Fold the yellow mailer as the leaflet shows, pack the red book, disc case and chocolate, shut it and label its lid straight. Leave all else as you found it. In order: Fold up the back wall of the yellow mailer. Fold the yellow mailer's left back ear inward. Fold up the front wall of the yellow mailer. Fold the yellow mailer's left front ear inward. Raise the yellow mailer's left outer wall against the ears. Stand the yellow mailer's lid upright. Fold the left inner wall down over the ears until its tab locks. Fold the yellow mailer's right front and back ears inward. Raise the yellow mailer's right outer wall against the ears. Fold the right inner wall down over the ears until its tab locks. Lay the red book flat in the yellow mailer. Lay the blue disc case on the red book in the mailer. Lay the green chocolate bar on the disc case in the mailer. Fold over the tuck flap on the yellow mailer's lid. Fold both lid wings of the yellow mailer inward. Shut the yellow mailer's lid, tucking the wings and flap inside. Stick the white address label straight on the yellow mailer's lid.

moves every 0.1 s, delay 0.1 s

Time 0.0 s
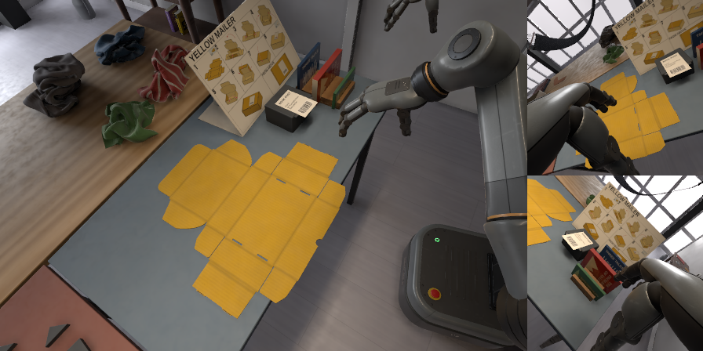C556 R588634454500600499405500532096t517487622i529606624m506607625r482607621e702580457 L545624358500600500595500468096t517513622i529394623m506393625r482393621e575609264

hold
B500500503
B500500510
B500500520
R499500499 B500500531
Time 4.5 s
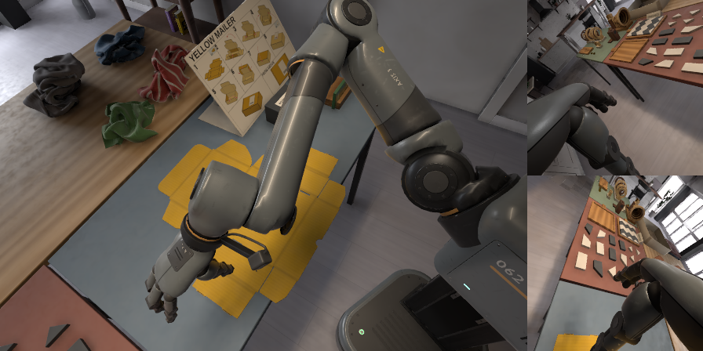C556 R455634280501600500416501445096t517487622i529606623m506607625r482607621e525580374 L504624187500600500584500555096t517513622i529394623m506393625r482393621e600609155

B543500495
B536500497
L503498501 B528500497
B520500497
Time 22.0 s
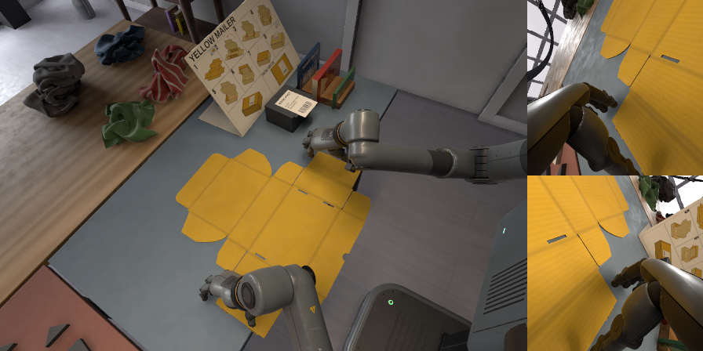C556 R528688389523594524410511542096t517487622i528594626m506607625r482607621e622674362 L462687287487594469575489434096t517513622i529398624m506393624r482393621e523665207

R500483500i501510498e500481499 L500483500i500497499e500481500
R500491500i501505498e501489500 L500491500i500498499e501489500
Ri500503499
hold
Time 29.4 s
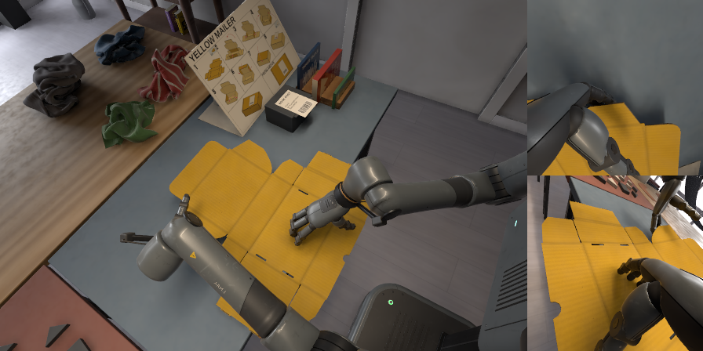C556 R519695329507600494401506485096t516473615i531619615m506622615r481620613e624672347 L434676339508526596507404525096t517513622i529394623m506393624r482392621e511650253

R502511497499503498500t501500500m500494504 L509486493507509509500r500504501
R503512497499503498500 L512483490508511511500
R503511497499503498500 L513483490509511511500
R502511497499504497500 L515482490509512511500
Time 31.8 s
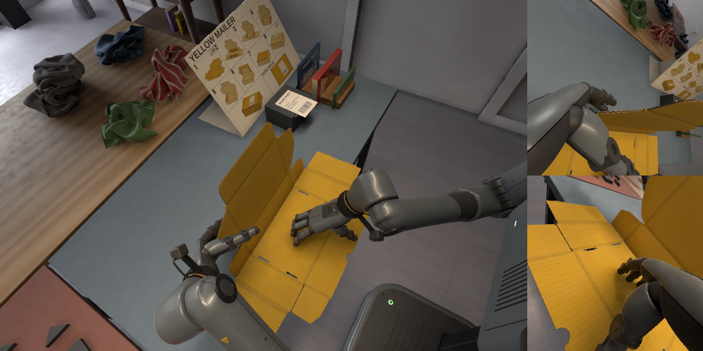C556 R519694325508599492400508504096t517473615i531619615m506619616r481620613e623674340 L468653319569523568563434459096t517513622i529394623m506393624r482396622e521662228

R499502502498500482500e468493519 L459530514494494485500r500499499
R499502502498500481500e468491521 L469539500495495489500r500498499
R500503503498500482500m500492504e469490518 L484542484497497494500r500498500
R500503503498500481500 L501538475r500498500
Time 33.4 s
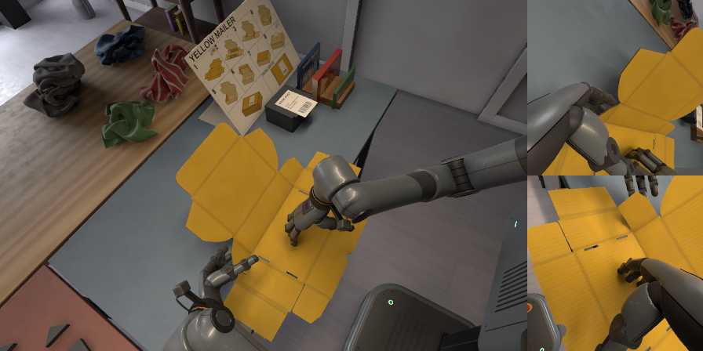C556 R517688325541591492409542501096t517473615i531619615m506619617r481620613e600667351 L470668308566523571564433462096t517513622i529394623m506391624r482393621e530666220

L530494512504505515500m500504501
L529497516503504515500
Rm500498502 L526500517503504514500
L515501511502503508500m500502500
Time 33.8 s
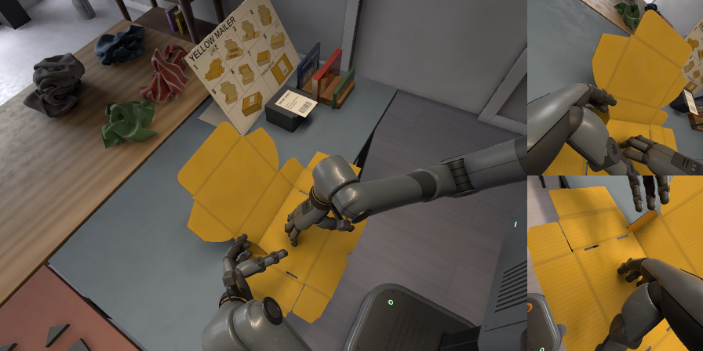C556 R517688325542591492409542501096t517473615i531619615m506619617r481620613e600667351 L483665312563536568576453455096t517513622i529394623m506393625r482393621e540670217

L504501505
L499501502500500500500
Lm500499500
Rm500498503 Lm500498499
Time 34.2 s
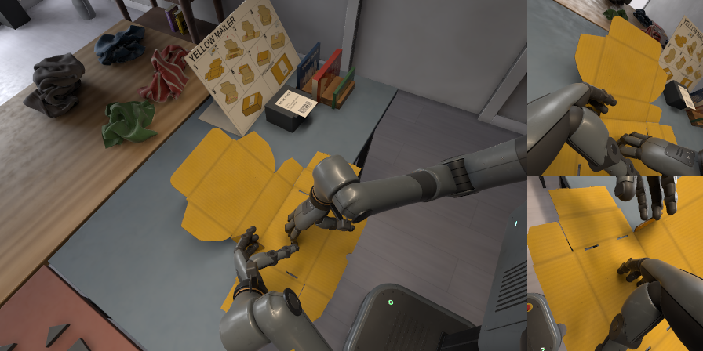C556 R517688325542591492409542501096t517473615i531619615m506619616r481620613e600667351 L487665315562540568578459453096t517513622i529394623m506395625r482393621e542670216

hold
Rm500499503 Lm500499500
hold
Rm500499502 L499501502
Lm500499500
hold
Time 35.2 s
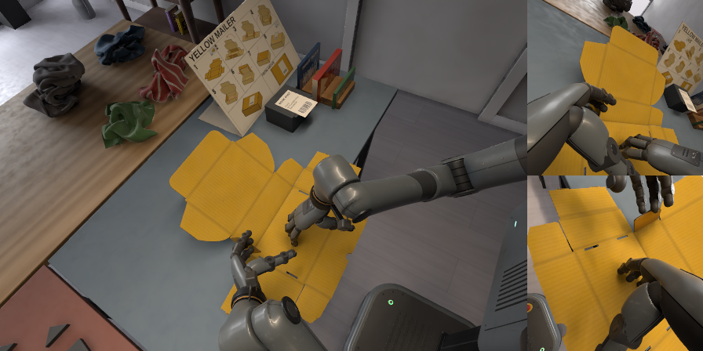C556 R517688326541591492409542500096t517473615i531619615m506619617r481620613e600667351 L483666310558540571581466453096t517517620i529391621m506389622r482389619e544670215

Rm500500501 L480506463510496512500m500495497
L490509469509496513500i500499499
L500511475509496514500m500502501
R503510502 L506512478508496514500
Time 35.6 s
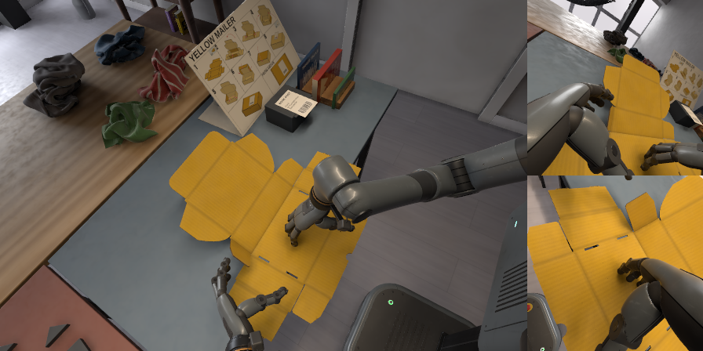C556 R517688325542591492409542501096t517473615i531619615m506619616r481620613e600667351 L477668294545540580589490455096t517522617i530384617m506381618r481383615e555671209

L508513480508497514500
L508514480508497514500
Rm500500502 L507515480508497514500e529496495
L508515481508497514500e524494491
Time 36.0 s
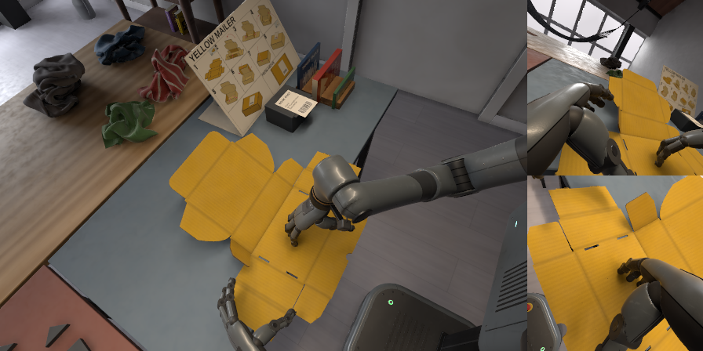C556 R517688325542591492409542501096t517473615i531619615m506620616r481620613e600667351 L480674285532538587591516461096t517523617i530384617m506383618r481383614e570670207

Rm500501502 L508515480508497514500e521493490
L508517481507497514500e517493491
L509523485507497514500e513494493
L510534493506497513500e507497496
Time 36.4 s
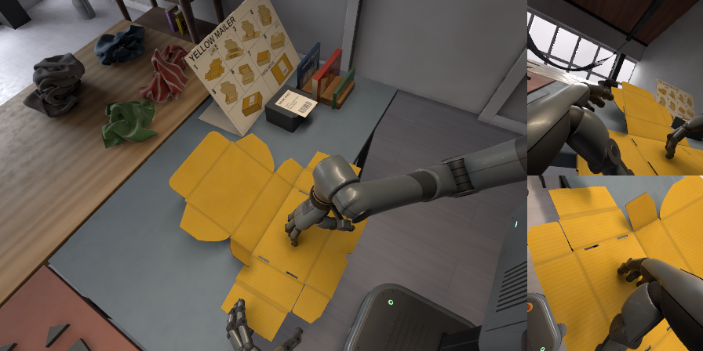C556 R517688325542591492409542501096t517473615i531619615m506620617r481620613e600667351 L484681276519533593586540469096t517523617i530384617m506383618r481383614e580668203

L511540502504497510500e501498497
L517526520502498506500e501496493
L524509536e508496496
L528499544e512498502
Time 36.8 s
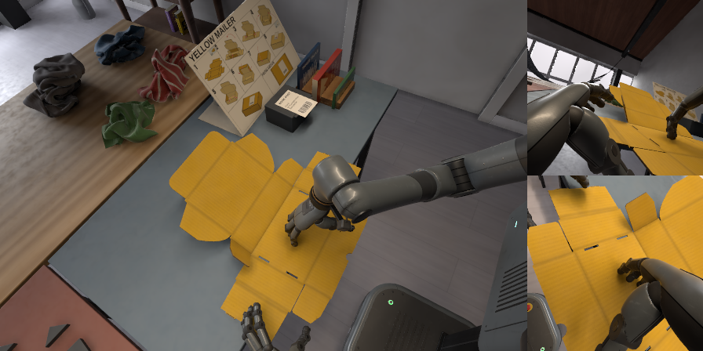C556 R517688325542591492409542501096t517473615i531619615m506619617r481620613e600667351 L490693281510529595581552475096t517523617i530384617m506383618r481383614e582666201

Rm500502501 L528496544e510498502
L524489538
L518481532t500501500
L504470524t500502500
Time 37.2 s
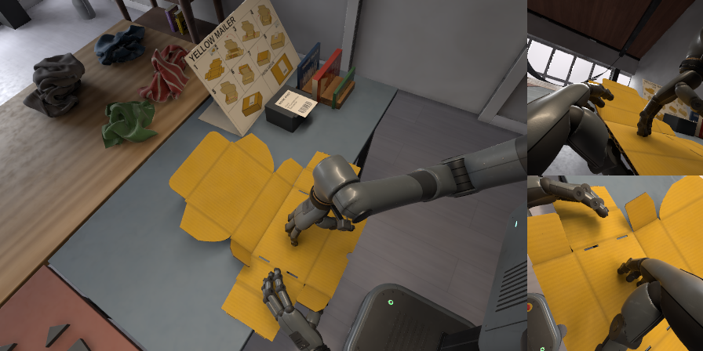C556 R517688326542591492409542501096t517473615i531619615m506619617r481620613e600667351 L502689298511530595582552475096t516523617i530384617m506383618r481383614e587665202

L491462518500500500500
R503512499498497496500m500503501 L482467516t504500500e469500485
R504513500497495499500 L479478515t506498501
R505515501497492502500m500505500 L484488509t507497501
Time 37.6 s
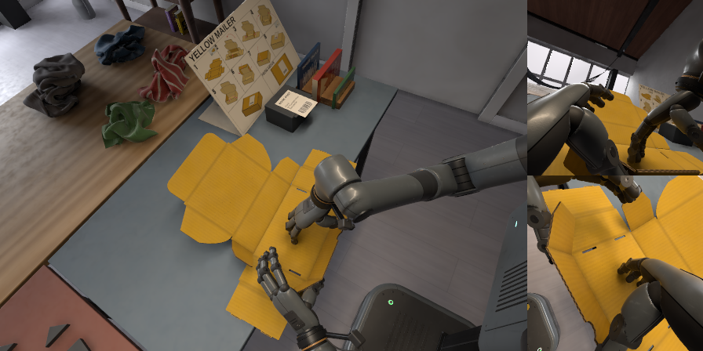C556 R517688327540591493408540501096t517473615i531619615m506618617r481620613e600667352 L498677305512530595581552473096t514525616i530384617m506383618r481383614e580664196

R506517503498490504500 L491496503
R506518504498490505500 L494499499t503499500
R506518503498490504500 L494501495t502500500
R504516502498493500500 L493507479499500499500t501501500
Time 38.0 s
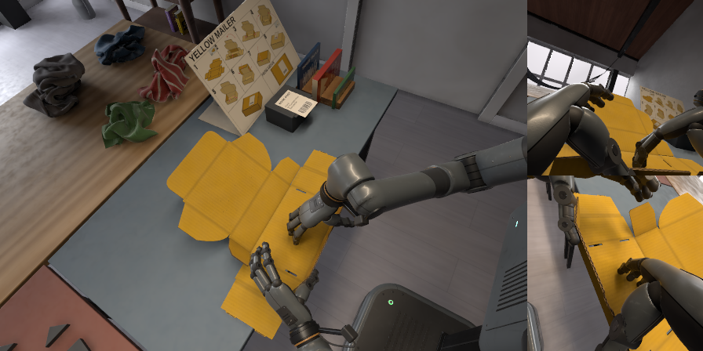C556 R518691329526596497404526489096t517473615i531619615m506622616r481620613e609668354 L495675306511530595581552474096t519522617i530384617m506383618r481383614e574665195

L490513464498501499500t500501500
Rt499500500m500497502r500498501 L480513464497502500500t498501500
R501511499499499494500t498503502i500498501m500495502r501494504 L470508477498504502500
Rt498505502i500497501m500493502 L469496500501505504500t498500500
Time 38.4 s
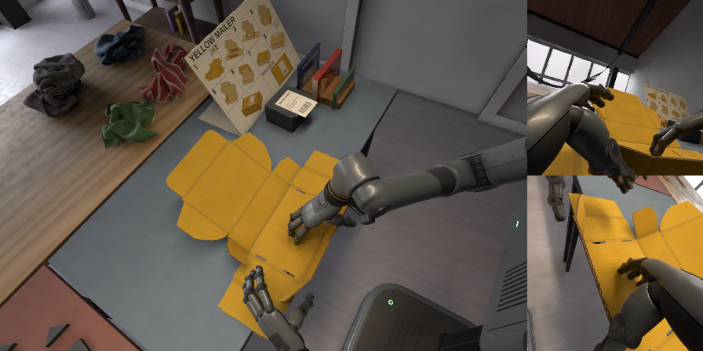C556 R519692329523597497404522486096t519473615i531619615m506625615r481619613e613669355 L490679293513533593580552470096t519524617i530384617m506383618r481383614e577663194

L474486519503504505500
Rr500499501 L486483532504504506500
L497485537504504506500
L506490536504503505500e489507516
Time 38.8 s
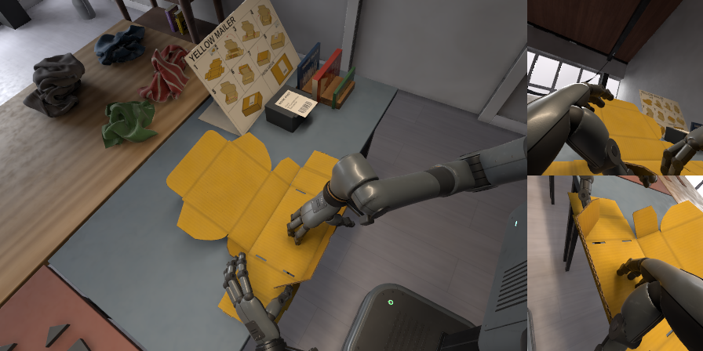C556 R519692329523597498404523486096t518475616i530616616m506624614r481615616e612669355 L482673302517530594573560468096t516524616i530384617m506383618r481383614e565668200

L510495526503502504500
L502500499
L491506471
L489511456498498497500t501499500
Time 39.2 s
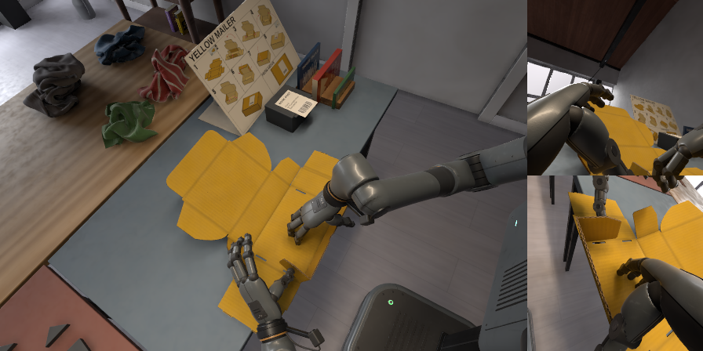C556 R519692329523597498404523486096t518475616i530616616m506624614r481615616e612669355 L484670309519527594569565468096t517524616i530384617m506383618r481383614e563670204

L492513454496496494500
L495515456495495492500
L496517459494495491500t500501500
L494523463496495493500
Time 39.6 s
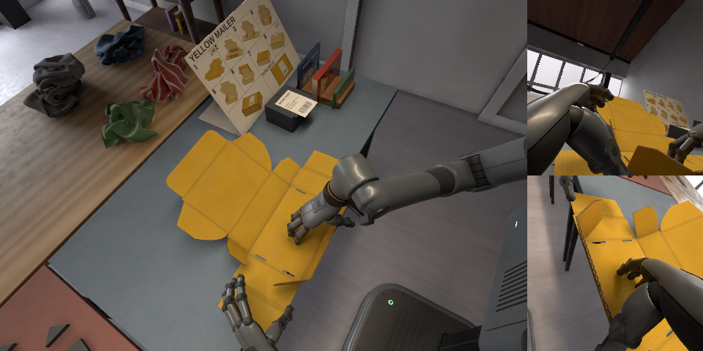C556 R519692329523597498404523486096t518475616i530616616m506624614r481615616e612669355 L481677286516532594577556468096t517522617i530384617m506383618r481383614e569666196

L491529468499496496500e507498498
L489533474502497498500
L489533479503498499500
L493521489502499500500
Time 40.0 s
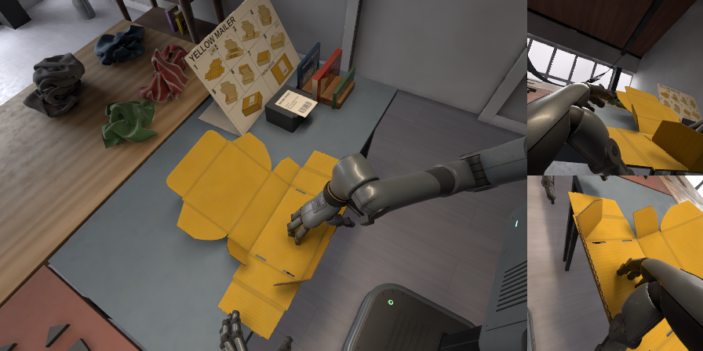C556 R519692329523597498404523486096t518475616i530616616m506624614r481615616e612668355 L478689273512531594581552473096t517524617i530384617m506383618r481383614e572665195

L497507497
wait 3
L498501501
hold
L498501500
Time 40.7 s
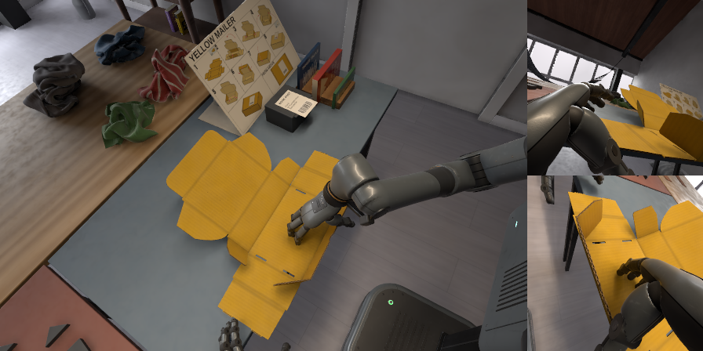C556 R519692329523597498404523486096t518475616i530616616m506624614r481615616e612668355 L477692271511530595581552474096t517524617i530384617m506383618r481383614e571666198

hold
hold
hold
Le503502505
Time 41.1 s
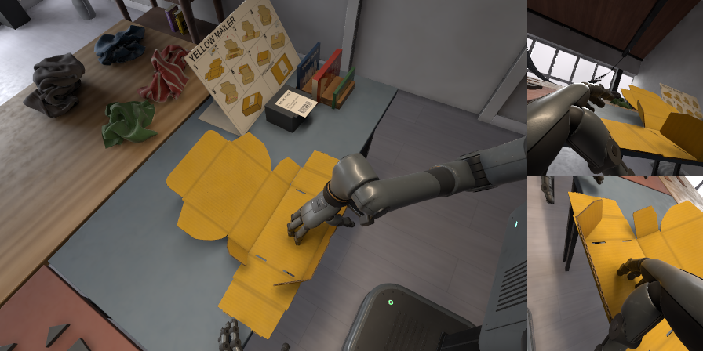C556 R519692329523597498404523486096t518475616i530616616m506624614r481615616e612668355 L476692270511530595581552474096t517524617i530384617m506383618r481383614e571666198

Le506507515
Le508510522
Le508510525
Le506507523
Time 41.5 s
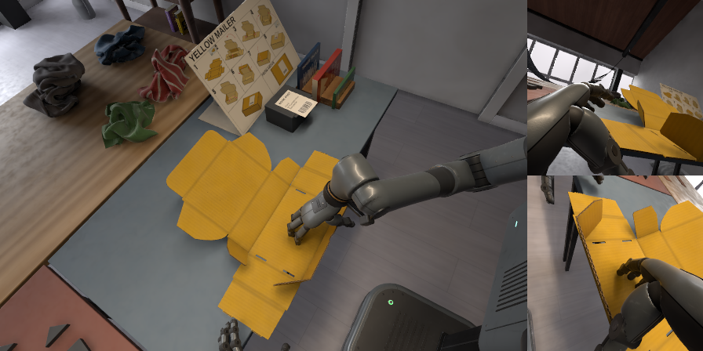C556 R519692329523597498404523486096t518475616i530616616m506624614r481615616e612669355 L476693270511530595581552474096t517524617i530384617m506383618r481383614e573669203

hold
hold
hold
L489502509e489500495
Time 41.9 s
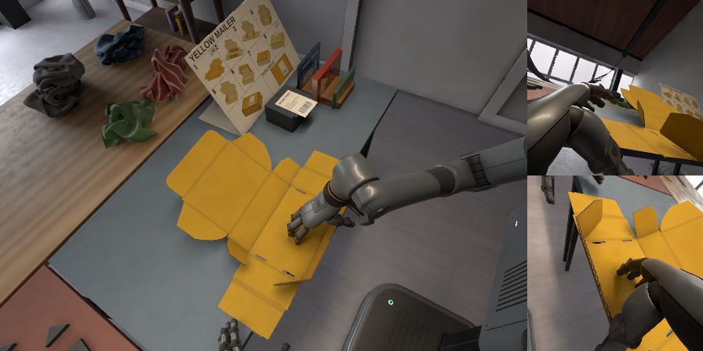C556 R519692329523597498404523486096t518475616i530616616m506624614r481615616e612668355 L476693270511530595581552474096t517524617i530384617m506383618r481383614e574671209

L480503516500499499500e479501495
L476503519
L478500518
L487485513
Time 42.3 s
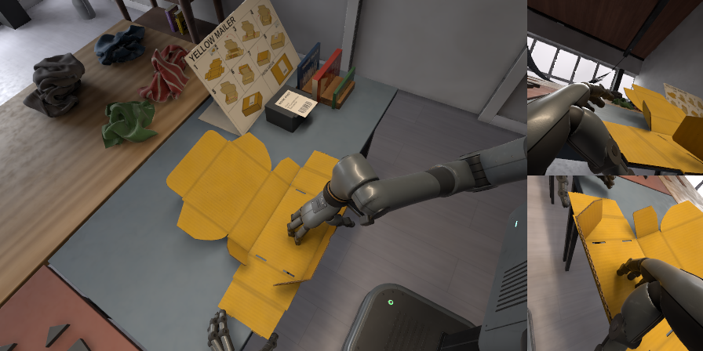C556 R519692329523597498404523486096t518475616i530616616m506624614r481615616e612669355 L469693277511529595582552475096t517524617i530384617m506383618r481383614e567671209

L497470510
L501465515499499499500
L499466522498498498500
L497479525496497492500
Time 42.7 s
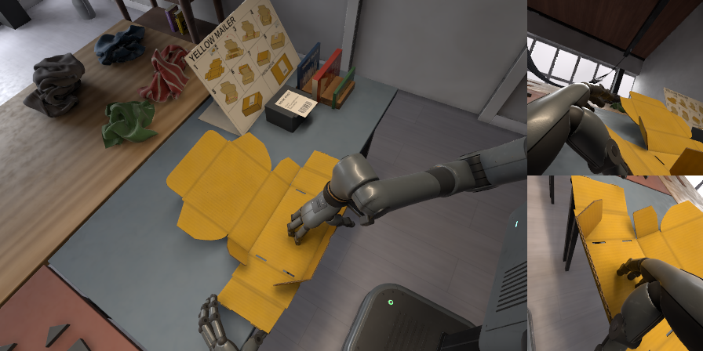C556 R519692329523597498404523486096t518475616i530616616m506624614r481615616e612669355 L467680283511531595582551474096t517524616i530384617m506383618r481383614e566671207

L495490526494495487500
L493497525492494485500t500499500
L492500526492493485500
L488506528491492486500t501499500
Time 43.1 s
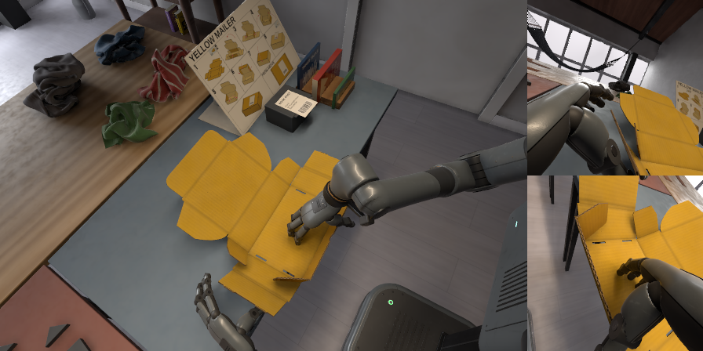C556 R519692329523597498404523486096t518475616i530616616m506624614r481615616e612669355 L465676293511538592592531476096t516524616i530384617m506383618r481383614e562669202

L484511529490493486500
R501511500 L480514529491495485500t502500500
L477517529491498484500
L474519528492501483500
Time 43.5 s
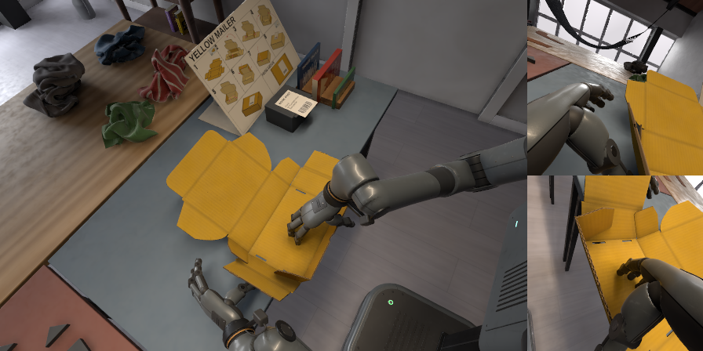C556 R519692329523597498404523486096t518475616i530616616m506624614r481615616e612669355 L458681305514547587598507480096t516523616i530384617m506383618r481383614e555672212

L474519525494503484500t502501500
L483511515496502490500
L494504506
hold
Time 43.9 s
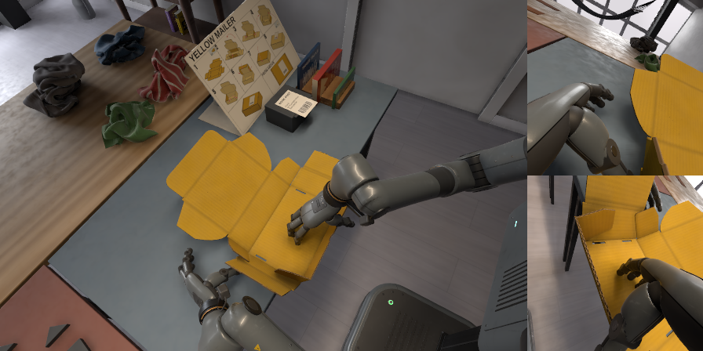C556 R519692329523597498404523486096t518474616i530616616m506623614r481615616e612669355 L450686313526549583596488476096t516524616i530384617m506383618r481383615e540670222

Lt503500500
hold
L499503502500500499500t503504499i500497498m500497498r500497498
L499503506500504500500t503509494i501493495m500493495r499494496
L500503511501509502500t503508493r499493495
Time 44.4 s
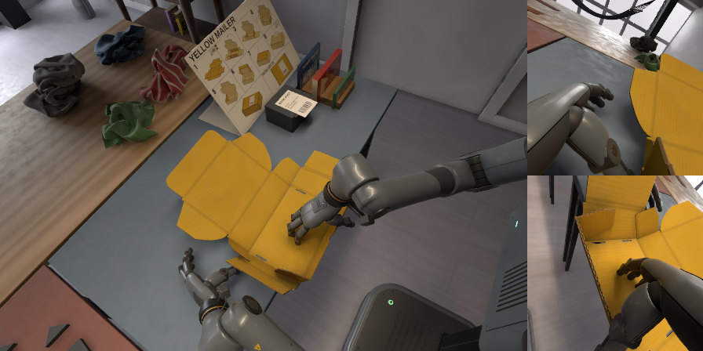C556 R519692329523597498404523486096t518475616i530616616m506624614r481615616e612669355 L450686313527549583596489475096t517525616i530382616m506381617r481382614e539670222

L501502513501511502500r499492494
L501501513501511502500t502503495r499495497
L502500512502511501500t501502497r500499500
L504500510502511499500r500502502
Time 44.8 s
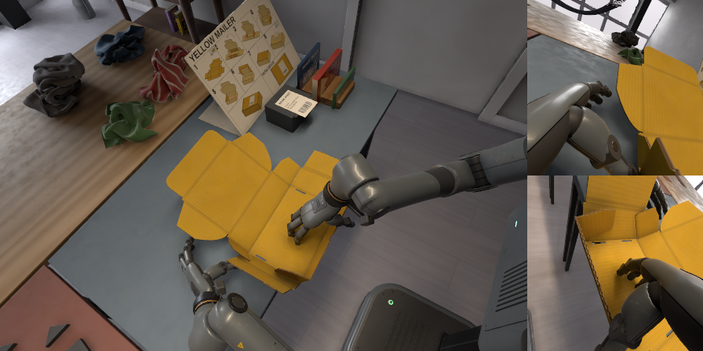C556 R519692329523597498404523486096t518474616i530616616m506623614r481615616e612669355 L452686318539549578591493459096t518530610i531377612m506376613r480373608e533668223

L504500509501511499500
R501511500498498494500 L504499509502510500500
R500510503498493493500 L505498506505507500500t500503498r500501500
R499510505498489492500 L506497501507503501500t500504498
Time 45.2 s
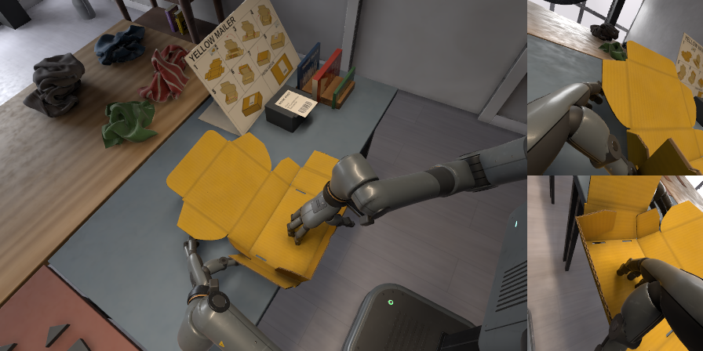C556 R519692329524597498404523485096t518474616i530616616m506623614r481614616e612669355 L454685321551546572583495444096t518529611i531377612m506376613r480375610e526665225

R499510506498487492500 L507496499508501502500
R500510507499486492500 L508496499509501503500
R500511506499489493500 L513495496509499505500
R500511504498492493500m500498502 L518492493508498507500
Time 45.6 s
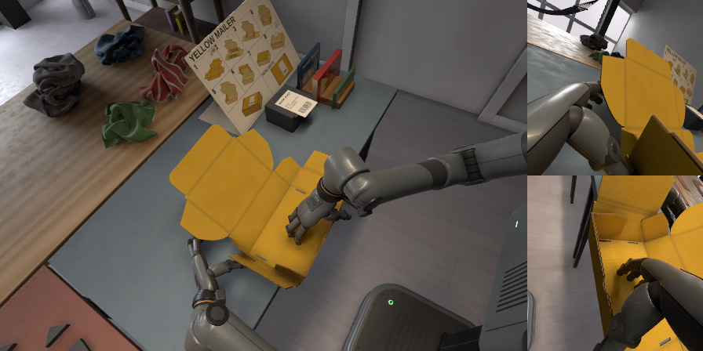C556 R518691332527596504408527470096t520475616i530616616m506621615r482611618e609666358 L458682321552539577581506442096t516533609i531377612m506376613r480376610e529667225

R500511504498493493500 L522491490508497508500t502499501
R500511503498493494500 L524492489507496507500
R501511503498493494500 L526494488506496505500t502499502
R501511503499494493500 L528496487504496503500t502499502
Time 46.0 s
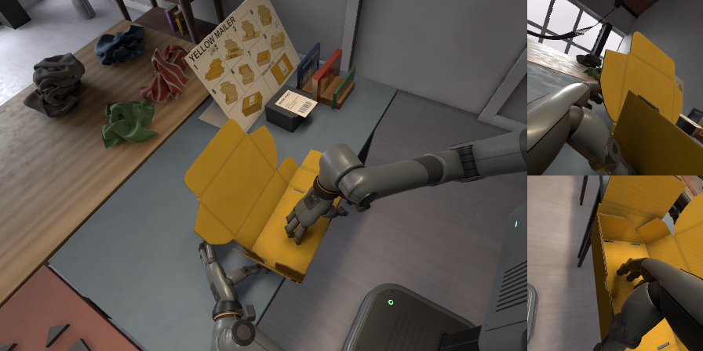C556 R517691333527596506411527463096t520476617i530616616m506620615r481612617e607665360 L468678316544535583582522447096t516533610i531376612m506376613r480376610e542671220

R500511503499494493500t497500500i500501500 L528498488502496500500t502499502
R501511502499494494500 L525500489501497498500t502499501
L515501494t502499501
L505501499t502499500
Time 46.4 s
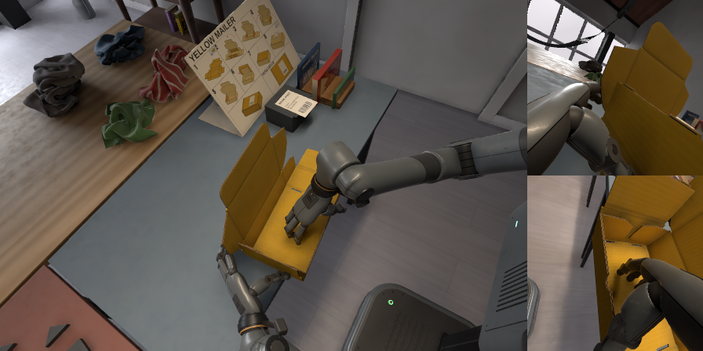C556 R517691334527596508414528458096t519476617i530617616m506620615r481613617e606664361 L479677310539533586584524452096t517532611i531376612m506376613r480376610e557673214

R501511501 Lt502499500
hold
hold
R500511503499494494500 L500501501499498500500t501499502m500503502r500503502
R499511504500490494500 L499501500500497501500t500495505m500505504r501505504
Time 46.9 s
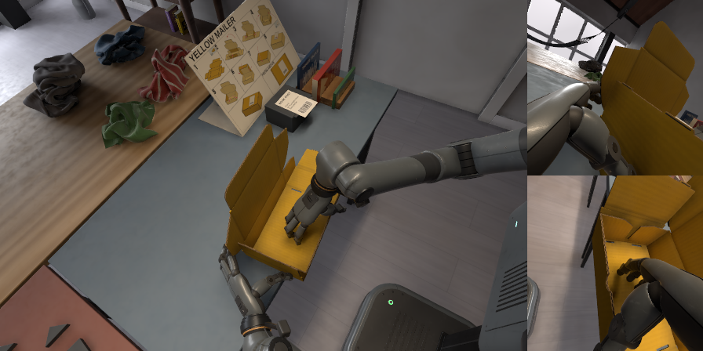C556 R516691334527596508414528458096t519476617i530617616m506619616r481612617e606664361 L479677310539532586584524452096t517531611i531376612m506376613r480376610e559673213

R500511503500492494500 L499501500
L499501500500497501500m500504503r500504503
L499500500500497501500t500496502r500503502
L499500500501497501500
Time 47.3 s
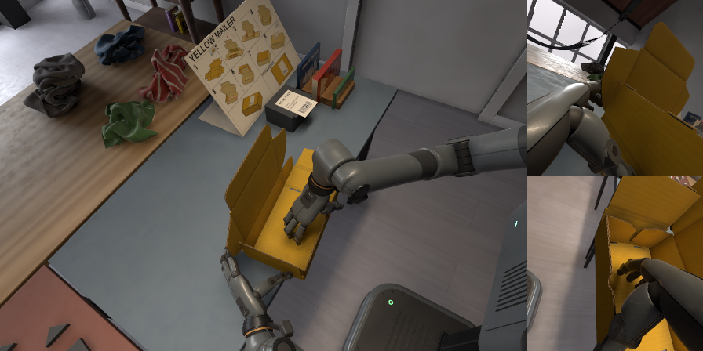C556 R516691335527596510417528451096t519476617i530617616m506619616r481614617e604663363 L479677310536533587586526455096t517529614i531376612m506381617r481381613e561673213

L498500500501497501500t500498501r500502501
L498500500t500496502i500504502m500502500r500502502
L498501500500498500500r500499500
Lt500495503i500504502m500502501r500499500
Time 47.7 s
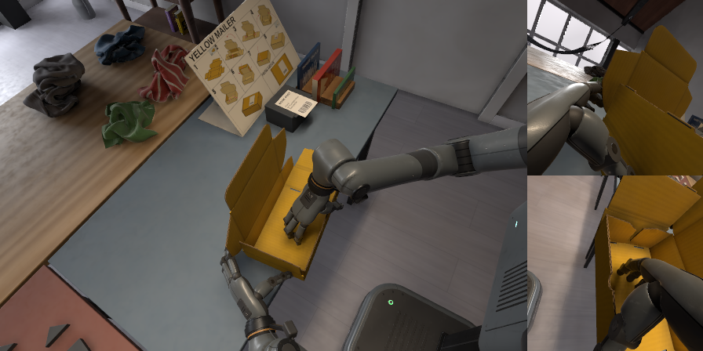C556 R516691335527596510417528451096t519476617i530617616m506619616r481614617e604663363 L479677309533532589587527458096t516527615i531377612m506382618r481383615e562673213

Lt501494503i500503502m500502501r500503501
Li500503502m500502502r500504502
hold
Lm500501501
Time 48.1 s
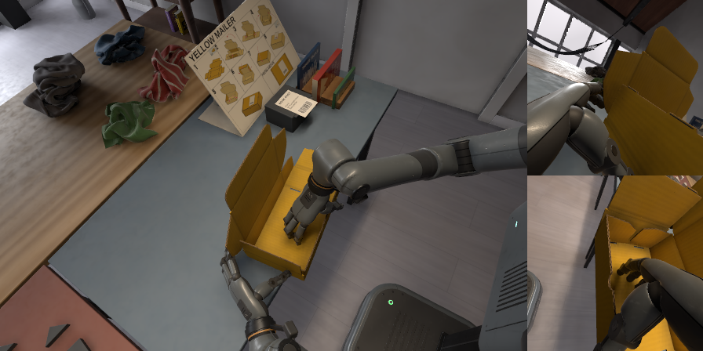C556 R516691335527596510417528451096t519476617i530617616m506619616r481614617e604663363 L479677309532532589587527459096t516524617i531381614m506385619r481385616e563673213

Lt501496502i500503502m500502501r500501501
R502511502500497494500
R502511502500496494500 L500501502t500496502
R501511502500496494500 L500501502500499500500
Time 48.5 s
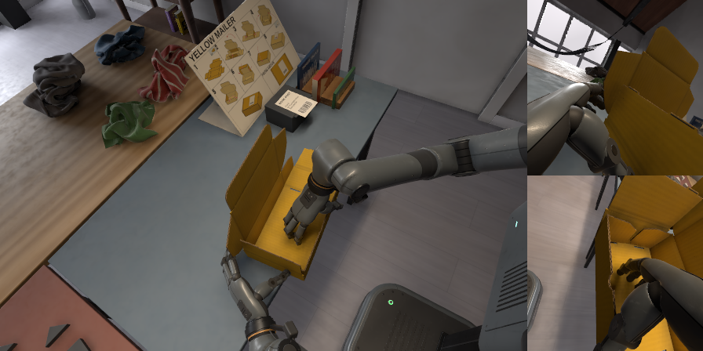C556 R516691335527596510418528450096t519476617i530617616m506619616r481614617e604663363 L479676309532532589587527459096t516522618i530382616m506387621r481387618e563673213

L500502502r500501500e501499497
L500502502500499500500e500499495
hold
L499502502500499500500t501497501
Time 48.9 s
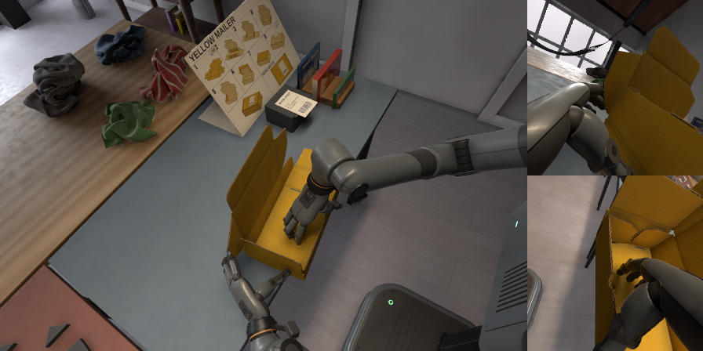C556 R515691335527596511419528449096t519476617i530617616m506619616r481613617e604663363 L479676309531532589588527460096t516521618i530383616m506387621r481388618e563672212

hold
hold
L499501501t501497501i500502501
Lm500501500r500500501
hold
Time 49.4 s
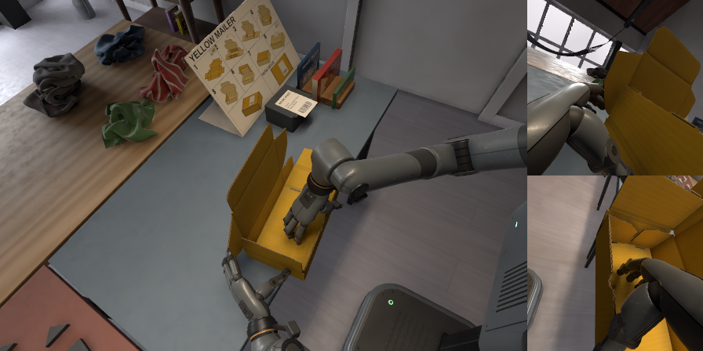C556 R515691335527596511419528449096t519476617i530617616m506619616r481613617e604663363 L479677309531532590588527460096t516520618i530383616m506387621r482388618e563672212

Lt501494501i500505503m500504502r500502502
L499501501500499500500r500504502
L500501501
L501501501501499501500t500495502i500503502
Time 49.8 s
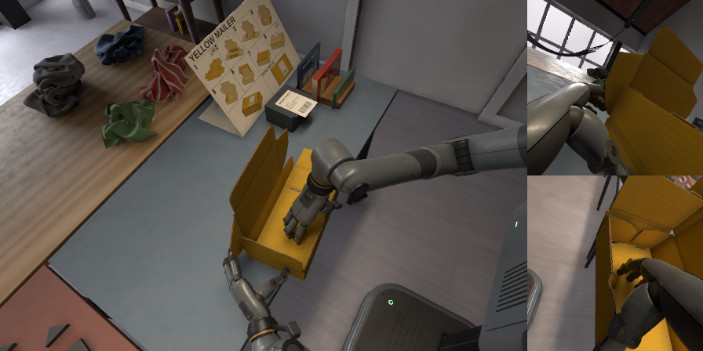C556 R515691335527596511419528449096t519476617i530617616m506619616r481613617e604663363 L479676308530532590588527461096t516516619i530386618m506391622r482390620e564672212

L501501500i500503502m500501501
Lm500501501r500501500
Lt500499500r500502501
Lt501500500m500501501r500503501
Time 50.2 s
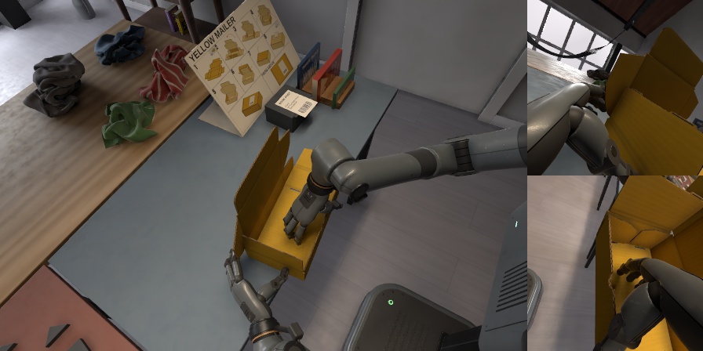C556 R515691335527596511419528449096t520476617i530617616m506619616r481613617e604663363 L480676308529532590588529462096t516513620i530388619m506392624r482393621e565672212

Lt501502500i500501501
Lt501503499r500501500
L500499502497499497500t501503499i500501500
L501496502493496492500t500503499i500501500m500499500
L501493502491495488500
L502490503491495487500
